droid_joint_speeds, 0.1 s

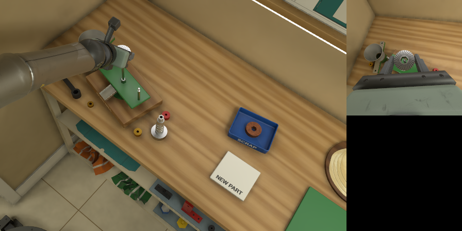R joints 25 31 27 99 7 9 -27, 714 -7 233, 69 17 -71, 24 -97 0, 55. Torso joints 578. Base. Camera 225 -476 1052, 44 23 -87, 60 -79 10

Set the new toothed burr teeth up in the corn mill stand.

[-0.02, 0.28, -0.01, 0.12, -0.06, -0.38, -0.06, 0.59, 0.000, 0.000, 0.000, 0.00]
